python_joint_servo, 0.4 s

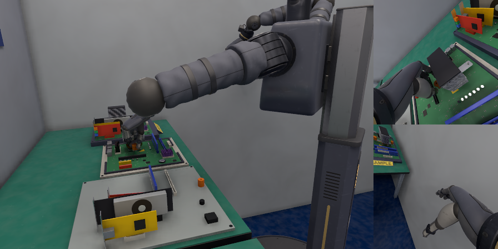R joints 3 127 1 122 101 -44 39, 461 -353 293, 0 0 -100, 100 0 0, 96, tips 15 -12 123, 21 106 124, 4 106 125, -13 107 122, -28 104 102. L joints 65 57 -81 113 36 -93 105, 519 312 40, 0 0 -100, -68 -73 0, 2, tips 2 -35 124, 27 -60 126, 6 -45 70, -10 -41 63, -22 -41 56. Torso joints 664. Base. Camera -202 921 388, 59 -76 -29, -80 -60 -3
right.servo_j([0.061, 2.209, 0.021, 2.130, 1.767, -0.768, 0.680])
right.gripper.move(0.096)
right.move_thumb(0.015, -0.012, 0.123)
right.move_index(0.021, 0.106, 0.124)
right.move_middle(0.004, 0.106, 0.125)
right.move_ring(-0.013, 0.107, 0.122)
right.move_little(-0.028, 0.104, 0.102)
left.servo_j([1.128, 0.995, -1.422, 1.976, 0.634, -1.617, 1.824])
left.gripper.move(0.002)
left.move_thumb(0.002, -0.035, 0.124)
left.move_index(0.027, -0.060, 0.126)
left.move_middle(0.006, -0.045, 0.070)
left.move_ring(-0.010, -0.041, 0.063)
left.move_little(-0.022, -0.041, 0.056)
torso.move(0.664)
base.move(0.000, 0.000, 0.000)

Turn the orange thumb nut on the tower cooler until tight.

left.gripper.move(0.003)
left.move_thumb(0.017, -0.037, 0.123)
left.move_index(0.016, -0.058, 0.124)
left.move_ring(-0.010, -0.041, 0.062)
left.move_little(-0.021, -0.041, 0.055)
